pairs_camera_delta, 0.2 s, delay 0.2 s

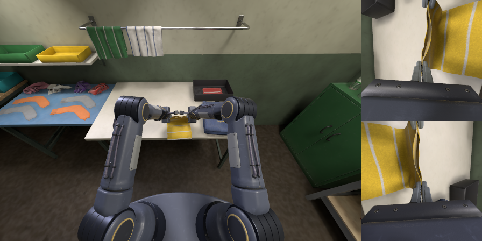R 55 -33 954, -23 6 97, -2 -100 5, 3. L -81 -33 953, 21 5 98, 2 100 -5, 3. Base. Head 0 49. Camera 1603, 0 -66 -75

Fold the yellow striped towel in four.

R: position x=+0 y=+24 z=-15 rotation rx=+5.1 ry=-0.1 rz=+0.1 grip=+1 | L: position x=-1 y=+26 z=-16 rotation rx=+5.0 ry=+0.0 rz=+0.4 grip=+1 | base forward=+0 left=+0 turn_left=+0.0 | head pan=+0.1 tilt=+0.0
